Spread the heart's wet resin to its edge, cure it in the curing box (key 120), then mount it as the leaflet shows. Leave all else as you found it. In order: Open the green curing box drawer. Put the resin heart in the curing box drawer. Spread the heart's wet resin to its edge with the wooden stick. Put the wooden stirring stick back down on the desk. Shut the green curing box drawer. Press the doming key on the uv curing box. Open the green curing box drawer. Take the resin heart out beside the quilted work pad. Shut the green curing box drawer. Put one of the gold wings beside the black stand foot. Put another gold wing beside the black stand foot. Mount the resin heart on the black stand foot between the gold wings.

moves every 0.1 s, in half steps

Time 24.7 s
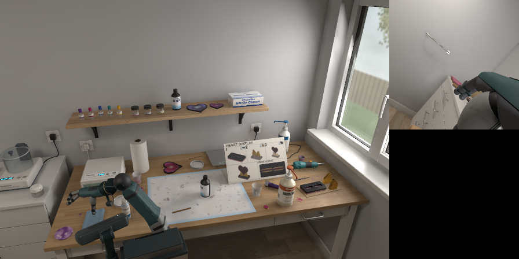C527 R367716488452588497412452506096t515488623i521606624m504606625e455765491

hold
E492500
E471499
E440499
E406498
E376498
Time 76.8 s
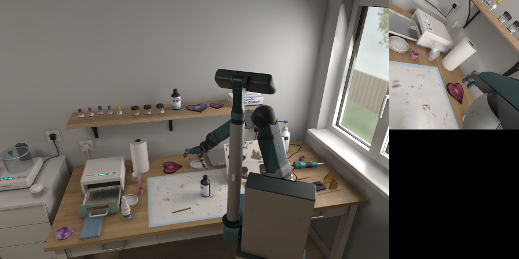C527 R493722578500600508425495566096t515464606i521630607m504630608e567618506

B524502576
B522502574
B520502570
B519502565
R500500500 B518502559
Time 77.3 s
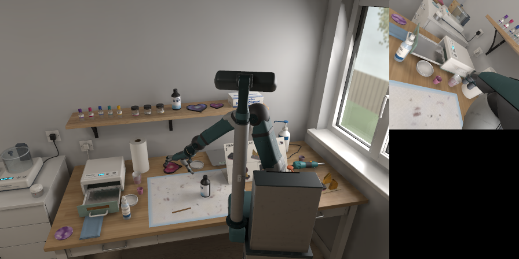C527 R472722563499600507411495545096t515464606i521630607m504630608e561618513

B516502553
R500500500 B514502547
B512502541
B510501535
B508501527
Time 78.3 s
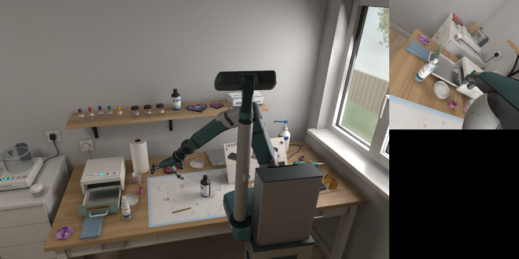C527 R458722549497600507404495527096t515464606i521630607m504630608e555618517

hold
hold
hold
hold
hold
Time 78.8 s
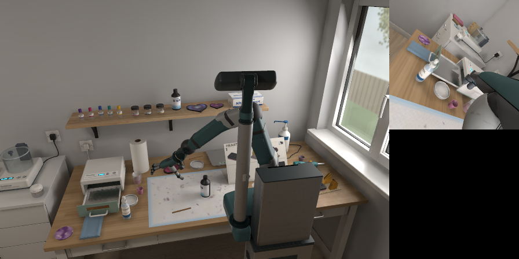C527 R458722548497600507404495526096t515464606i521630607m504630608e555618517

B501500501
B508500507
B519500516
B526500519
B520500509
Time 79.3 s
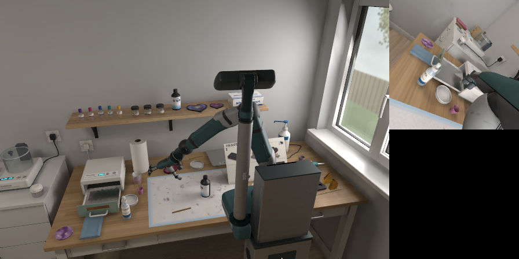C527 R454722548497600507402495521096t515464606i521630607m504630608e553618521

hold
hold
hold
hold
hold
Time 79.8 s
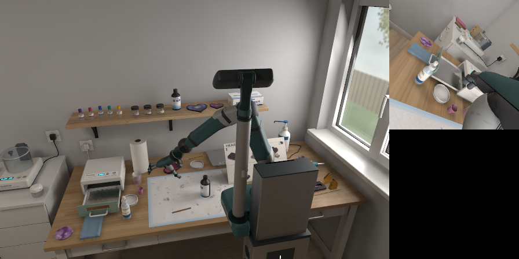C527 R454722550497600507402495522096t515464606i521630607m504630608e553618524

hold
hold
hold
hold
R493506518500504500500
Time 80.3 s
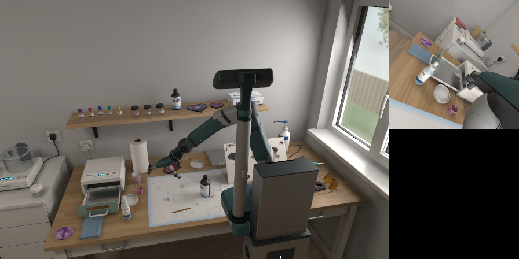C527 R454722550497600507402495521096t515464606i521630607m504630608e553618523

R484514539500506500500
R475526567500510498500
R470532587500514498500t500501500
R472536601500516500500i500500501m500500501
R475536607500516500500
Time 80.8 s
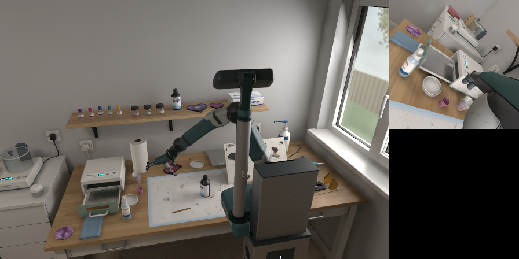C527 R448728567499600507405497531096t515464606i521630607m504630608e542623531

R479536609502516500500
R483536611502516500500i500498501m500499501
R487536614502516500500t500500501i500499500m500499500
R493534614500516500500
R497534614500516500500
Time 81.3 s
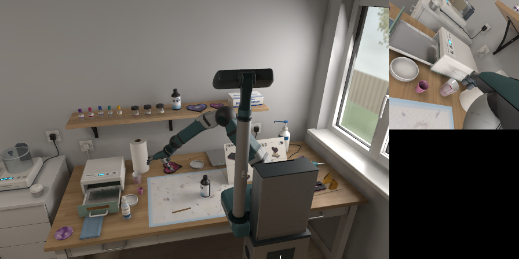C527 R443737594501600507410498544096t515465607i521629608m504629609e532634544

R501534614502516500500
R505534614502516500500
R511532613502516500500
R515532613502516500500
R517532613500514500500
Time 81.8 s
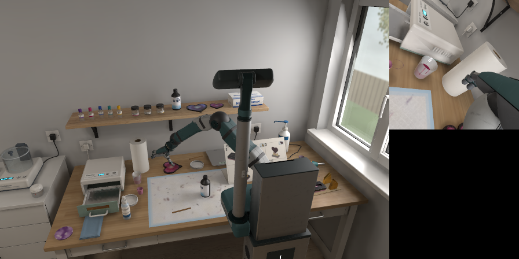C527 R444746622503600507417498556096t515465607i521629608m504629609e527646558

R521532613500514500500t500503502i500499501m500499501
R525532611502514500500t501500500i500501500m500501500
R528530607502514500500t500501500i500499501m500500501
R528526599502512500500t500499499
R525522579500510500500
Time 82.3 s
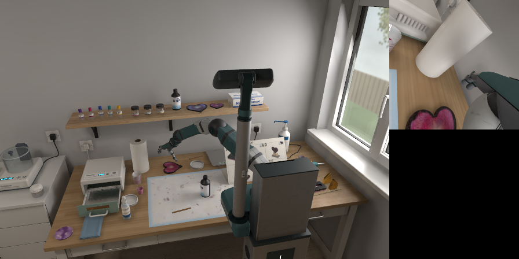C527 R450754649505600506425499566096t515465608i521628608m504629610e526662572

R520514555500508500500
R513508529
hold
hold
hold
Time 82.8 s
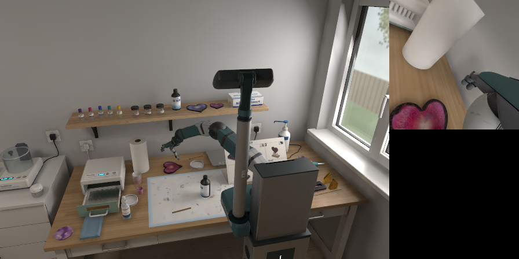C527 R453756657505600506427499568096t515465607i521628609m504629610e527668576

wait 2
R498514504t500501501i500499501m500498501
R496532506t500503503i500497502m500497501
R494556512t500501500i500499500m500498500
R493570514t500503502i500498501m500498501
R493578516t500500501i500501500m500501500
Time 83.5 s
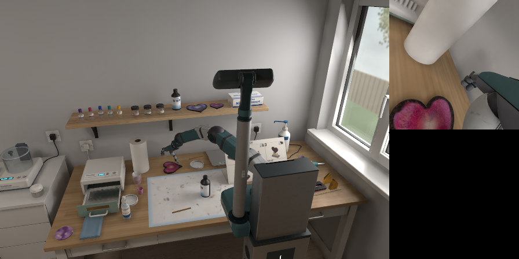C527 R452766659505600506427500568096t515467609i521626610m504626611e525677578

R493576514502502502500t500503503i500498502m500499501
R496562508t500507504i500495503m500497501
R498546502t500501500i500499500m500499500
R500530500t500504503i500498501m500499501
R500522500t500498500i500503499m500502500
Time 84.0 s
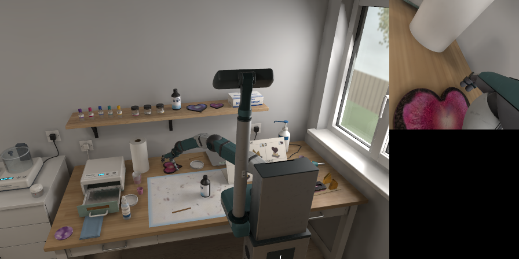C527 R451780660504600506428499569096t515471612i521623611m504625612e524689580

R500510500t500503502i500498502m500499501
Rt500505503i500496503m500497501
Rt500504502
R500502500500500500500t500501501i500499501m500499501
Rt500501501
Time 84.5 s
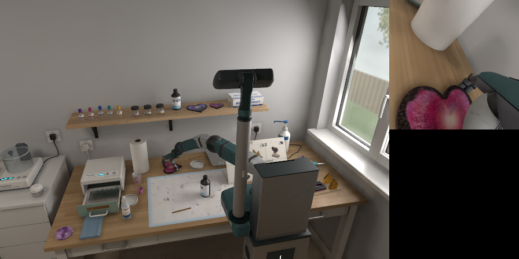C527 R451781660504600506428499569096t515473614i521620614m504623613e524690580

Rm500500501
Rt500502501i500499500m500499501
R500502500500500500500i501500500
R498504502t500501500i500501499
R498504502500500498500t500499500m500501500
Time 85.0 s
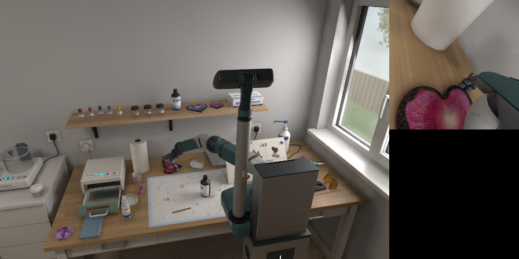C527 R451782661505600506428499569096t515473614i521621614m504622614e524691580

Ri500501499
R500504500500500500500t500499499i500501500
Rt500499499i500501500
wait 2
Rt500502501i500498501m500498501
Rt500506504i500495503m500497502
Rt500511506i500492504m500495502
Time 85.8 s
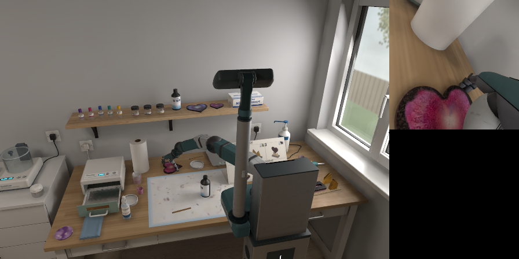C527 R450782661505600506428499569096t515471613i521621614m504623614e524691580

Rt501513506i500492504m500494502
Rt501510505i500495503m500496502
Rt501509504i500495502
Rt500509504i500494503m500496502
Rt500511504i500493503
Ri500493503m500495502
hold
R500506500
R500504500t501511505i500492504
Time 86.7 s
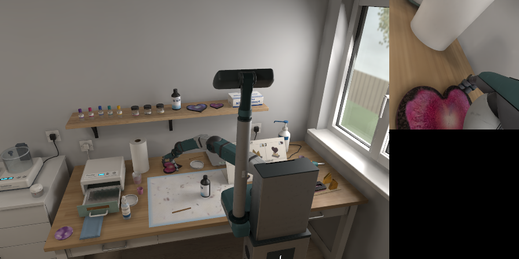C527 R450781661505600506428499569096t515477616i521617617m504620616e524691580

hold
R500502498
Rt500512505m500495503
R500502500
R502500500
R502500500t501513505i499491504m500494502
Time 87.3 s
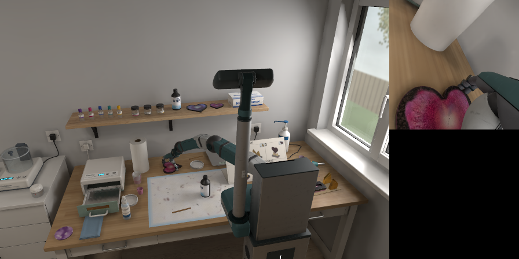C527 R450781661505600506428499569096t515477617i521617617m504619617e524691580

R500498500
hold
R500496500
R500492500
R500488500
